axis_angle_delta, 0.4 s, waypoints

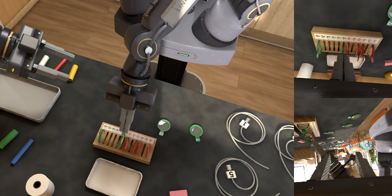R 493 -200 164, -27 83 -50, -96 -26 10, 50. L 557 -18 79, 50 2 -87, -3 100 0, 1. Camera 815 85 659, -52 -11 -84, -32 94 7

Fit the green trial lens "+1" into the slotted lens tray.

right position: 0.0 0.0 0.0; rotation: -0.83 -0.55 -0.11 0.1
left position: 0.2 0.0 -0.7; rotation: 0.01 0.99 -0.13 1.6; gripper: 0.0
